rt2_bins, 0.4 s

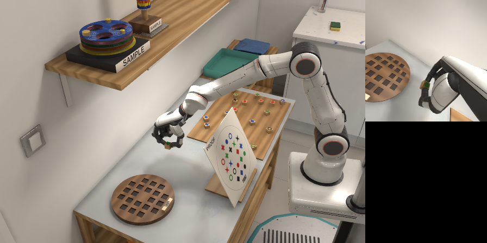R 708 18 937, -3 7 -100, 97 -24 -4, 10, tips 24 44 154, 25 86 156, 9 64 89, -15 61 79, -31 60 72. Base. Camera 368 1173 1971, 18 -78 -60, -98 -22 -2

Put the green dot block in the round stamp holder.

0 151 210 102 132 130 127 255 128 128 128 128 128 128 128 128 128 128 128 128 128 128 128 128 128 128
